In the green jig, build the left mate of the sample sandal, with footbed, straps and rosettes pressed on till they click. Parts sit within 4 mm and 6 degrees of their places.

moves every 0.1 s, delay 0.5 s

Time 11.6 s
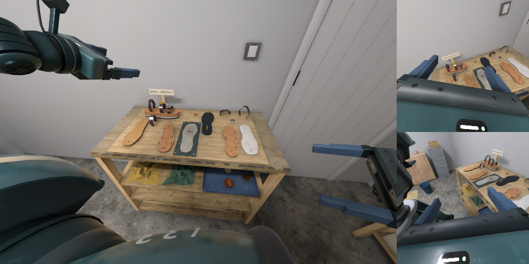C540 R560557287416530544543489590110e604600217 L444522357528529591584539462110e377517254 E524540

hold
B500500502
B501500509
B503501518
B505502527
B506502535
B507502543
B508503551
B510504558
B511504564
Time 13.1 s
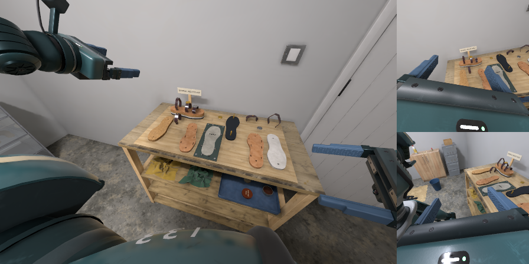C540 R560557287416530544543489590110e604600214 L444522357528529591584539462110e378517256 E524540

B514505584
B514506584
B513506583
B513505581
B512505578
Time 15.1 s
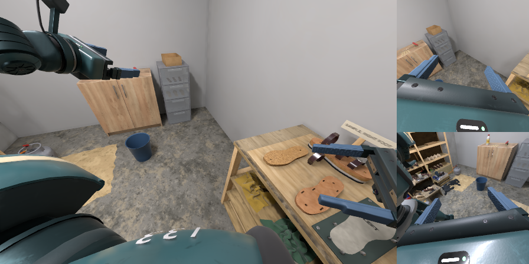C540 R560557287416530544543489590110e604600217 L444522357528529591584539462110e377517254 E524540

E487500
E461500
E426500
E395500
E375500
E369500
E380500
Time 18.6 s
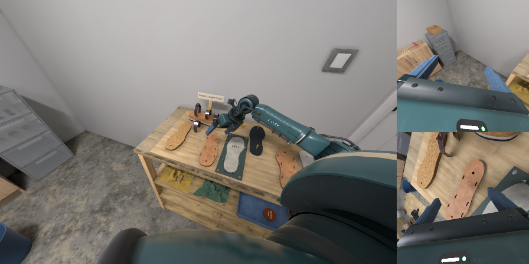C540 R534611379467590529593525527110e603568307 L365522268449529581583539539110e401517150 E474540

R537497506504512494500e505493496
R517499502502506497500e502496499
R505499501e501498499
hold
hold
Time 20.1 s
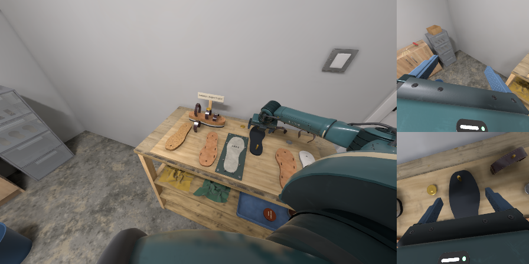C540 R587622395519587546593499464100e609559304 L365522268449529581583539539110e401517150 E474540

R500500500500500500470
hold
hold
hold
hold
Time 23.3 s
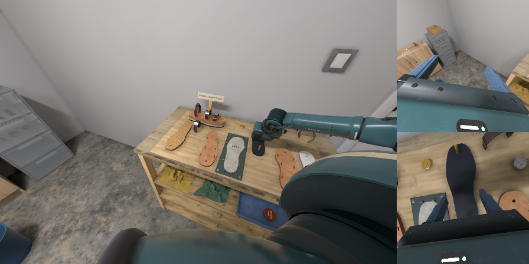C540 R583618376517587547595499468074e618544295 L365522268449529581583539539110e401517150 E474540

R498517501
R500515501
R500513500
R500509500
R500505500
hold
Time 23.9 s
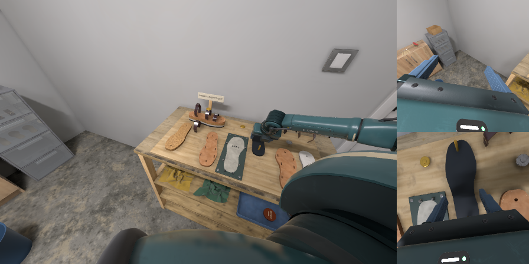C540 R582620376516587546595499468074e618545296 L365522268449529581583539539110e401517150 E474540

hold
R500500500500500500464
hold
hold
hold
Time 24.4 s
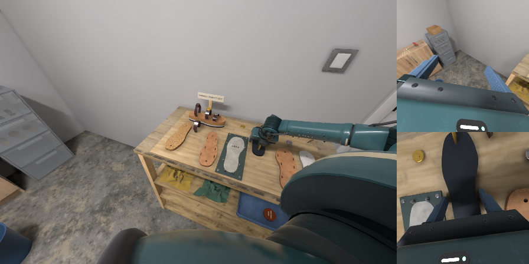C540 R582626376517587546595499468074e617548297 L365522268449529581583539539110e401517150 E474540

hold
hold
hold
hold
hold
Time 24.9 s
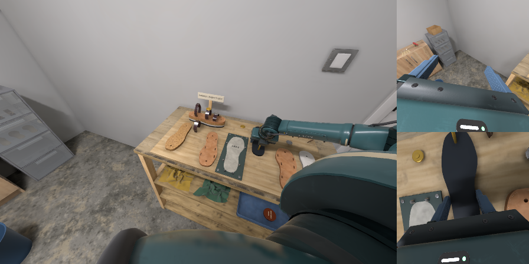C540 R582626376517587546595499468055e617548297 L365522268449529581583539539110e401517150 E474540

R499490499
R495479497
R481474490500500500492
R468478481
R458487475
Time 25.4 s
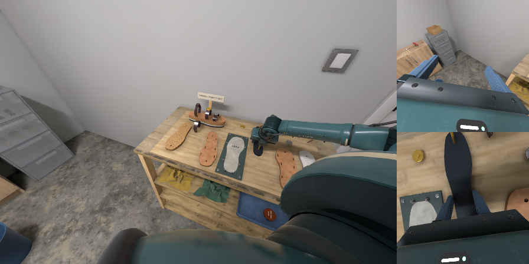C540 R582626376517587546595499468044e617548297 L365522268449529581583539539110e401517150 E474540

R454496473500500500504
R452500473
R452501473
R454501473
R459503476
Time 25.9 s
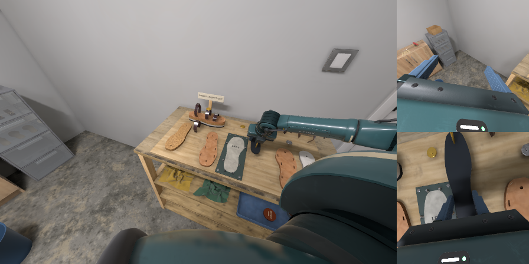C540 R573616370517587546595499468043e617546296 L365522268449529581583539539110e401517150 E474540

R472507484e483521510
R486512492
R495509498
R499504499
hold
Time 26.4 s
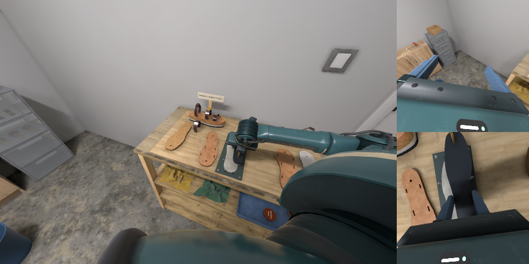C540 R546616355517587546595499468043e608564304 L365522268449529581583539539110e400517150 E474540

hold
R501503499
R501506499
R501507499
R500507500501500500500
R500507500
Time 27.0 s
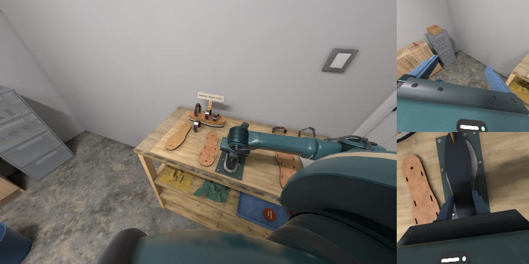C540 R542620353516587546595499468043e605567305 L365522268449529581583539539110e400517150 E474540

R500506500
R500503500
hold
hold
R500502500500500500529
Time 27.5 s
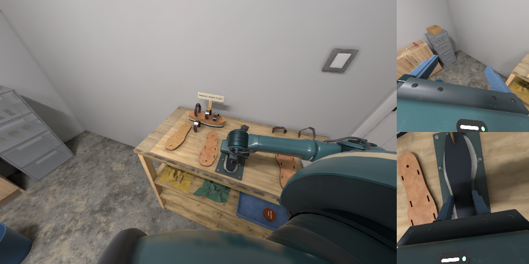C540 R542623352516587547595499468043e605568304 L365522268449529581583539539110e401517150 E474540

hold
R500501500
hold
hold
hold
hold
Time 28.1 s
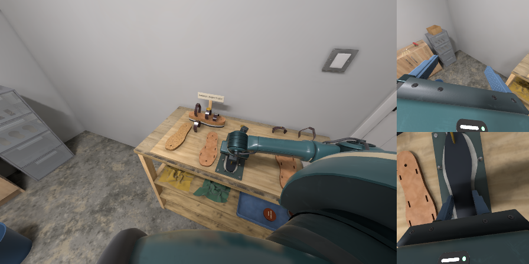C540 R542624352517587547595499468047e605569304 L365522268449529581583539539110e401517150 E474540

hold
R500492500
R500483500
R500473500
R500469499
R500473500
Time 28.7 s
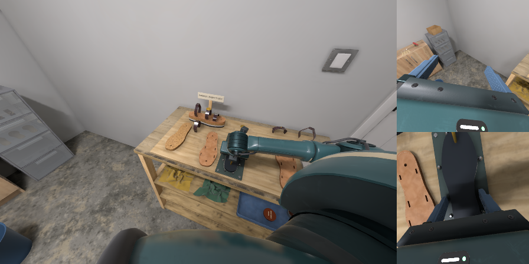C540 R542624352516587547595500468071e605569304 L365522268449529581583539539110e401517150 E474540

R500482500
R500491501
hold
hold
hold
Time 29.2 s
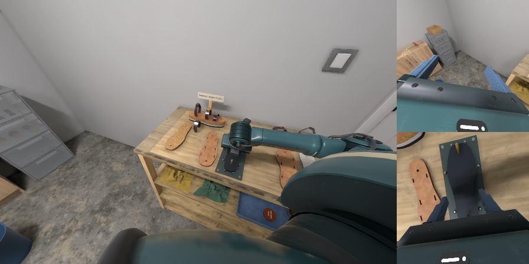C540 R543613352517587547595499468072e606565305 L365522268449529581583539539110e401517150 E474540

hold
R503501501499499499500
R508503502498497498500e506490498
R515506504498495497500e511480496
R523508505497494496500e514475493
R531509506496494495500e516471490
R539510505495494495500e519467485
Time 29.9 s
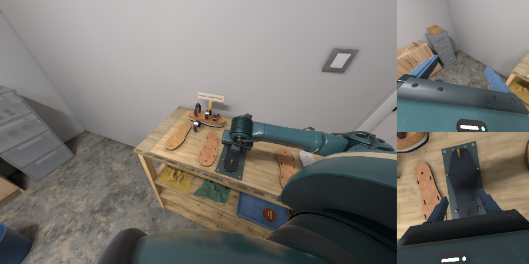C540 R543610352517587547595499468072e606564306 L365522268449529581583539539110e401517150 E474540

R548510504494495496500e520465480
R557509501494496497500
R563506498495498499500
R567505493496501501500e520464461
R569502488498503502500e517470456
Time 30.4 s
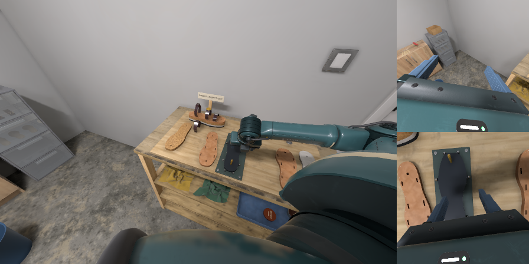C540 R554613355519588543597490478072e611554303 L365522268449529581583539539110e401517150 E474540

R568501484500505504500e513475455
R566500480501506505500e510478453
R561499478503507505500e507483455
R553498477504507504500e504488459
R544499477504506504500e502492463
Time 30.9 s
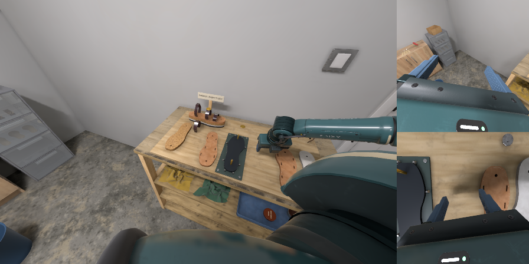C540 R590617353519591536597487482072e623532283 L365522268449529581583539539110e401517150 E474540

R536499480504506503500e500493470
R526499484504505502500e499495479
R516500490502503501500e500499485
R506500496501501501500e500501493
hold
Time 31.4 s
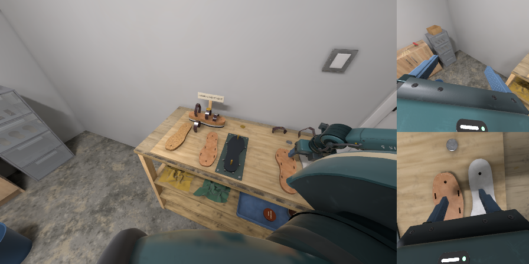C540 R618617343516591537596495471072e627525264 L365522268449529581583539539110e401517150 E474540

hold
R500500500
R500500500500500500503
R500505501
R499512502499500499500
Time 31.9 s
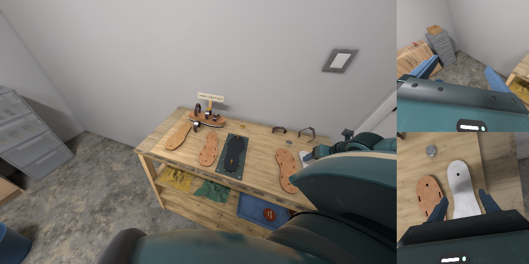C540 R627617337515590541594500465072e627523253 L365522268449529581583539539110e401517150 E474540

R499516502
R500517502499500500500
R501515501
R500511500
R500506500
R500502500
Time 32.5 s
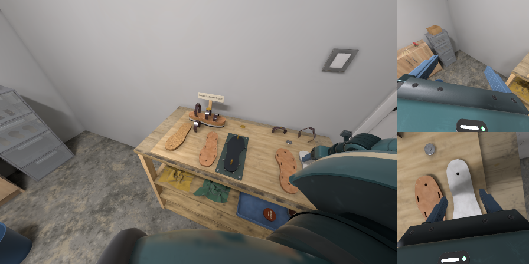C540 R627620337516590540594499465075e627525256 L365522268449529581583539539110e401517150 E474540

hold
R500500500500500500478
hold
hold
hold
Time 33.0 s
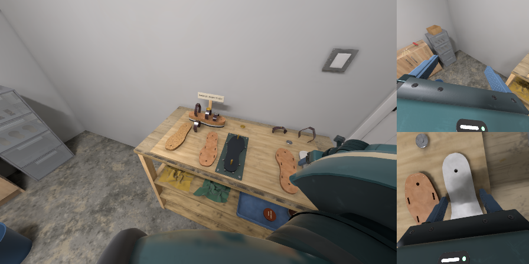C540 R627626337515591539594499466075e627526259 L365522268449529581583539539110e401517150 E474540

hold
hold
R498489500500497500490
R495479501500494500500
R490476502500489500500
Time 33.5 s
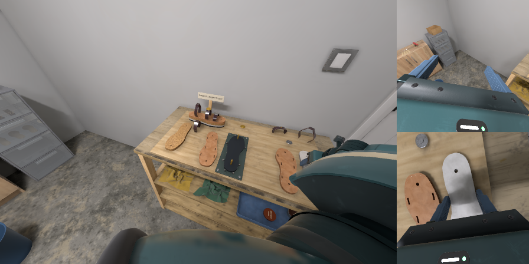C540 R627626337515591539594499465060e627526259 L365522268449529581583539539110e401517150 E474540

R484480503500484500500
R482486503500481499500
R481492504500481500500
R482495504500481500500
R482497504501480500500
R482498504500480500500
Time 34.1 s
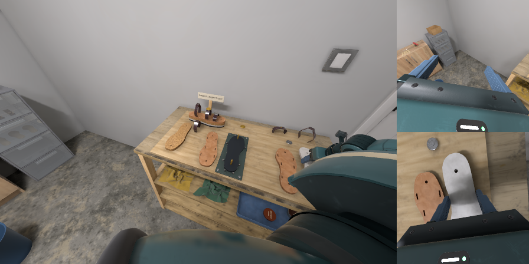C540 R625619338512591540597499474060e627523257 L365522268449529581583539539110e401517150 E474540

R481498504500480500500
R481498504500480500500
R481498503500480500500e503512499
R481498503500480500500e503513501
R481499504500480500500
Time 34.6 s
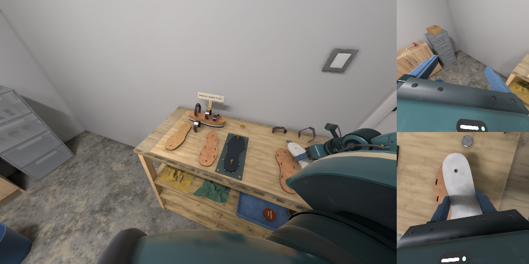C540 R615615340497591542600499509060e626520256 L365522268449529581583539539110e401517150 E474540

R482499504500480500500
R482498504500480500500
R482497504500481500500
R481498503500481499500
R481498503500480499500
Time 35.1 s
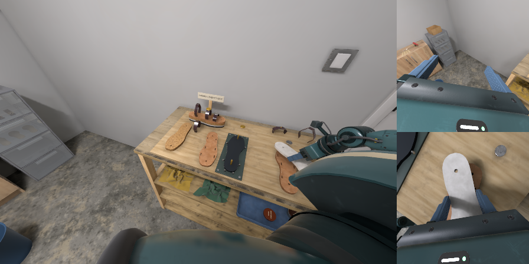C540 R604614342481591538588499547060e627525258 L365522268449529581583539539110e400517150 E474540

R481499503500480500500
R481498504500480500500
R481498504500480500500
R481498504500480500500
R481498503500481500500
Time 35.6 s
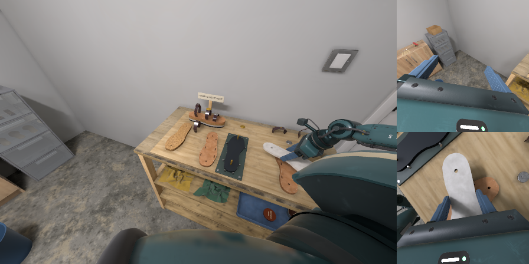C540 R595613343470591529568499573060e627529262 L365522268449529581583539539110e401517150 E474540

R482498504500481500500
R482498504500481500500
R481498504500480500500
R481498503501480500500
R481498504501481500500
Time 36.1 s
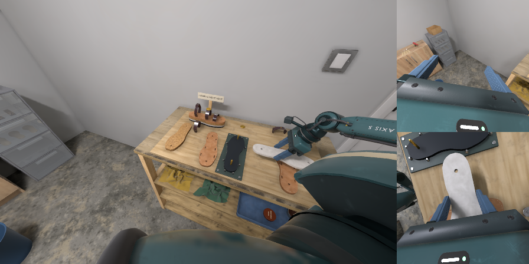C540 R584612345461591515533499594060e627533272 L365522268449529581583539539110e401517150 E474540

R481498504500481500500
R481499504500480500500
R481498503500480500500
R481498503500480499500
R482498503500481499500
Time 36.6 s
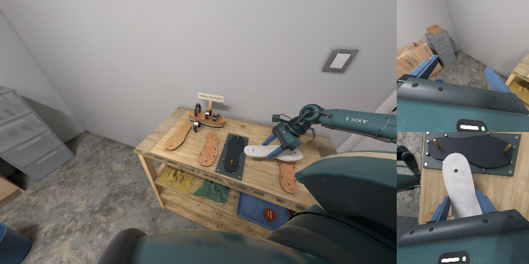C540 R576611347458591501501499600060e625536280 L365522268449529581583539539110e401517150 E474540

R481499504500481500500
R481499504500480500500
R481498504500480500500
R481498503500480500500
R481498503500480500500
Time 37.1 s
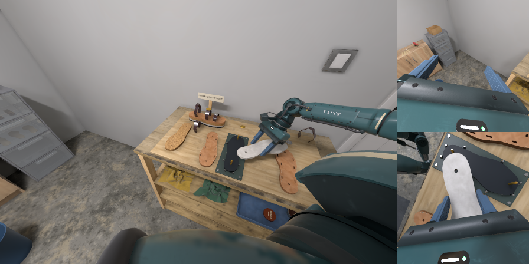C540 R565610349461591485462499592060e619541294 L365522268449529581583539539110e401517150 E474540

R481498503501481500500
R481498504501481500500e481502522
R482498503500481500500
R482499503500481499500
R484502503500483499500
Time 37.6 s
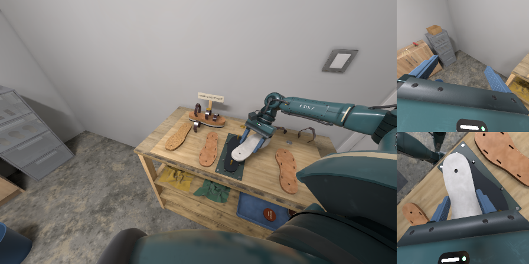C540 R555609351469590471431500573060e611544306 L365522268449529581583539539110e401517150 E474540

R488507503500487500500
R493511501500492500500
R497509500
hold
hold
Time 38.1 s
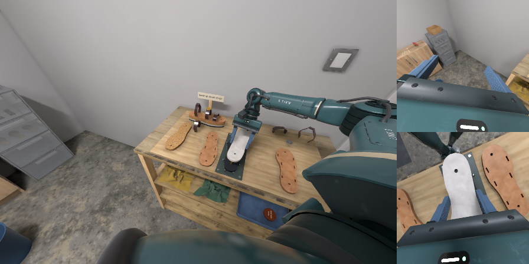C540 R545608353481591462410500544060e601545316 L365522268449529581583539539110e401517150 E474540

hold
R501504498499500500500
R502508497498500499500
R502509498
R501508499500500499500
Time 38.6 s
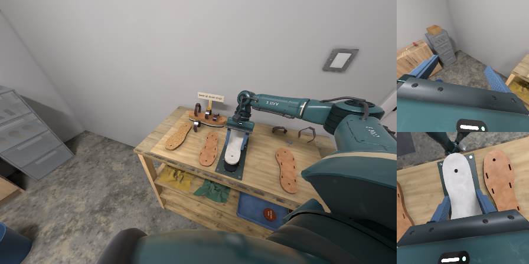C540 R542611353485591460406500535060e598547318 L365522268449529581583539539110e401517150 E474540

R500509500
R500511500
R500514501
R500515500
R500513500
R500509500
